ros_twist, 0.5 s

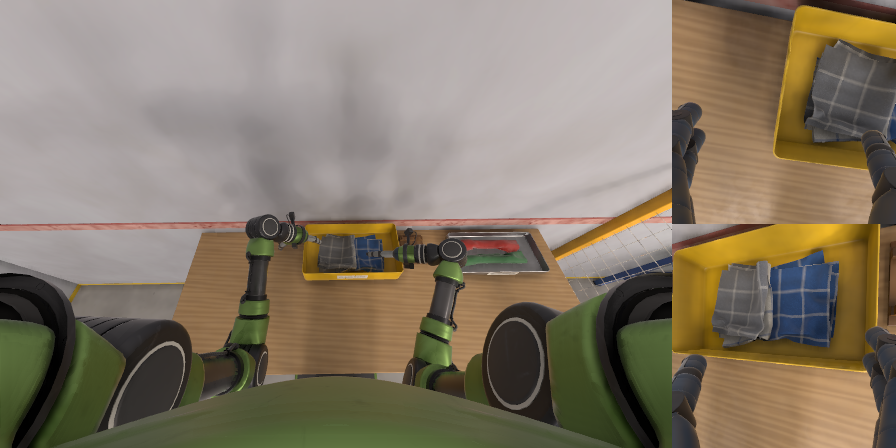R 443 -194 213, 37 35 -86, 13 -94 -32, 126, tips 0 -75 145, 12 74 146, -12 74 147. L 489 137 213, 24 0 -97, 8 -100 2, 126, tips 0 75 145, 12 -74 147, -12 -74 147. Base. Head 0 58. Camera 101 0 978, 53 0 -85, 0 -100 0

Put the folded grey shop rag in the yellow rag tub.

right_twist: {linear: {x: 0.004, y: 0.000, z: -0.003}, angular: {x: 0.00, y: 0.00, z: 0.00}}
right_gripper: {position: 0.126}
right_thumb: {thumb_x: 0.000, thumb_y: 0.000, thumb_z: 0.000}
right_index: {index_x: 0.000, index_y: 0.000, index_z: 0.000}
right_middle: {middle_x: 0.000, middle_y: 0.000, middle_z: 0.000}
left_twist: {linear: {x: 0.004, y: 0.000, z: -0.002}, angular: {x: 0.00, y: 0.00, z: 0.00}}
left_gripper: {position: 0.126}
left_thumb: {thumb_x: 0.000, thumb_y: 0.000, thumb_z: 0.000}
left_index: {index_x: 0.000, index_y: 0.000, index_z: 0.000}
left_middle: {middle_x: 0.000, middle_y: 0.000, middle_z: 0.000}
cmd_vel: {linear: {x: -0.085, y: 0.000}, angular: {z: 0.001}}
head: {pan: 0.00, tilt: 0.00}
